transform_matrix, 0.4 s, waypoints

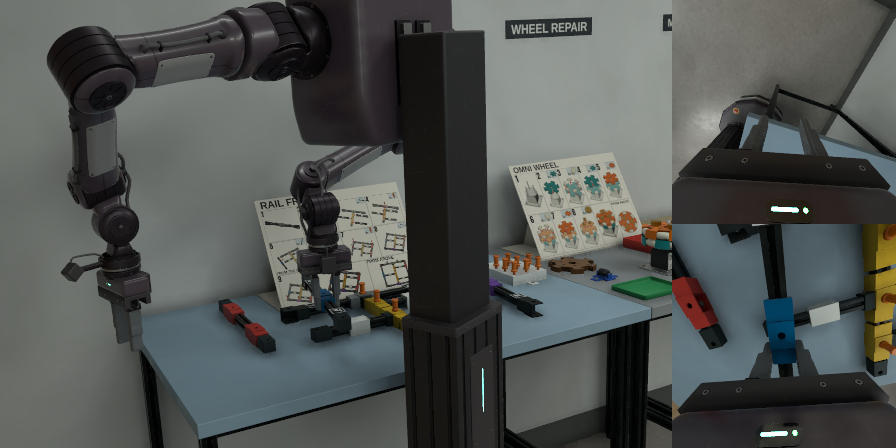R 251 -73 91, -1 0 -100, -59 -81 1, 30. L 301 396 151, 0 0 -100, 98 -17 0, 44. Base. Camera -786 1098 602, 63 -74 -21, -77 -64 -6
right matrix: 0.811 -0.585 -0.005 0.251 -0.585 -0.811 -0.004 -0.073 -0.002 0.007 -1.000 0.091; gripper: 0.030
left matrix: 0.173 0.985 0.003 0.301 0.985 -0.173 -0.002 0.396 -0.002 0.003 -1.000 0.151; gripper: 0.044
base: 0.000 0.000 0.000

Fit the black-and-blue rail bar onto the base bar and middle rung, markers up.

right matrix: 0.903 -0.430 -0.001 0.266 -0.430 -0.903 0.003 -0.011 -0.002 -0.002 -1.000 0.050; gripper: 0.000
left matrix: 0.173 0.985 0.003 0.300 0.985 -0.173 -0.002 0.396 -0.001 0.003 -1.000 0.151
